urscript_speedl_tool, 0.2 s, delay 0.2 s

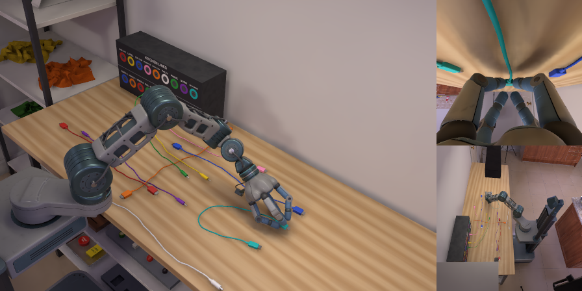R 247 979 899, 61 61 -50, 78 -56 28, 20, tips 0 -22 157, 22 0 157, 0 17 155, -17 0 155. Base. Camera 1026, 3 62 79, 100 -5 0

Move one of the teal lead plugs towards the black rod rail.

speedl(in_tool([0.010, -0.012, 0.013, 0.00, 0.00, 0.00]), a=5)
rq_move(223)
set_thumb([0.000, -0.007, 0.007])
set_index([0.008, 0.000, 0.009])
set_middle([0.000, 0.007, 0.006])
set_ring([-0.008, 0.000, 0.006])
set_base([0.000, 0.000, 0.00])
